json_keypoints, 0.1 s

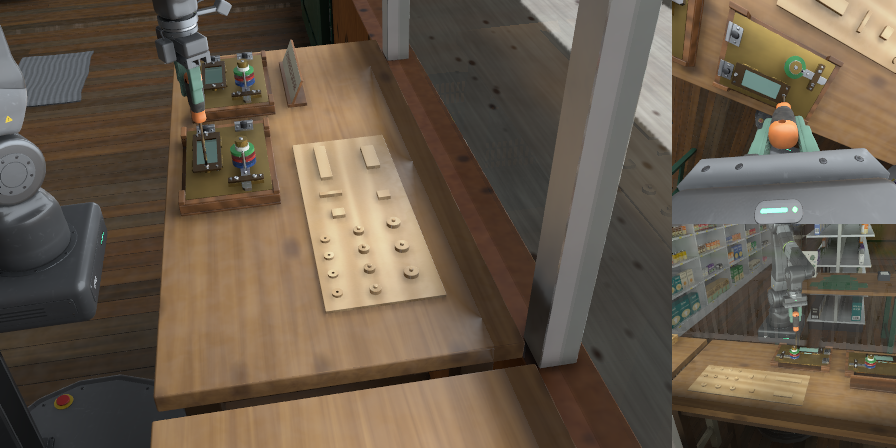R 381 164 201, 0 0 -100, 48 -88 0, 31. Base. Camera 479 -1080 815, 10 79 -61, 99 -16 -4
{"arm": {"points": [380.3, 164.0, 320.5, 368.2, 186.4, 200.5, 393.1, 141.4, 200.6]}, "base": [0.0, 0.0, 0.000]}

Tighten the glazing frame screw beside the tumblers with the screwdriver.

{"arm": {"points": [379.0, 164.4, 317.4, 379.7, 175.1, 197.5, 379.3, 155.1, 197.4]}}
